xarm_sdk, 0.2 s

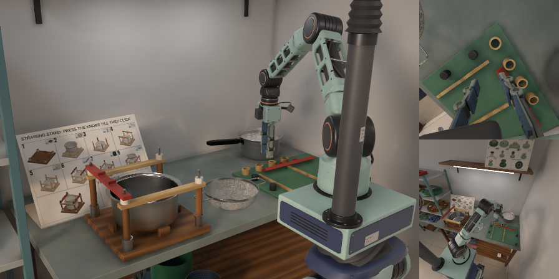R 546 -208 966, -1 1 -100, 93 -36 -1, 45. Base. Camera -652 916 1551, 77 -55 -32, -58 -82 1
arm.set_servo_cartesian([545.8, -207.6, 966.4, -179.5, -0.3, 69.2])
arm.set_gripper_position(277)
base.move(0.0, 0.0, 0.0)

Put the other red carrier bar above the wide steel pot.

arm.set_servo_cartesian([551.8, -262.0, 956.4, -180.0, -0.3, 74.7])
base.move(0.0, -0.2, 0.0)
